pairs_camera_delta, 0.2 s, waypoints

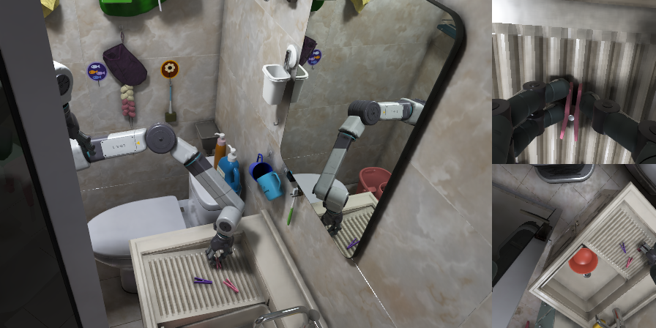R -432 3 985, -12 75 65, 42 -56 72, 126, tips 0 -75 146, 12 74 147, -12 74 147. L -113 374 1606, -22 74 64, 91 -8 41, 7, tips 0 12 144, 12 -11 145, -12 -13 146. Camera 1348, 12 -75 -65

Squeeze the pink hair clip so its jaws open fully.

R: position x=+0 y=+0 z=+0 | L: position x=+0 y=-1 z=+0 grip=-7 thumb thumb_x=+0 thumb_y=-7 thumb_z=-2 index index_x=+0 index_y=+3 index_z=+0 middle middle_x=+0 middle_y=+7 middle_z=-2
